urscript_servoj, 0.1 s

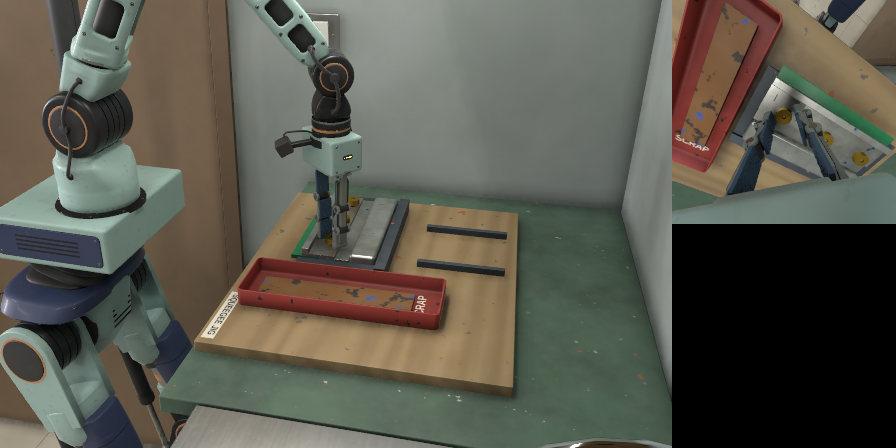R joints 4 20 21 123 -11 39 -24, 410 101 76, 0 1 -100, -75 66 0, 34. Torso joints 415. Base. Camera 715 -982 644, -24 86 -44, 96 26 0
servoj([0.0656, 0.3466, 0.3661, 2.1448, -0.1870, 0.6744, -0.4273])
rq_move(193)
set_torso([0.415])
set_base([0.000, 0.000, 0.0000])

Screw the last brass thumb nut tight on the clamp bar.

servoj([0.1628, 0.3646, 0.4778, 2.1405, -0.2500, 0.6880, -0.8778])
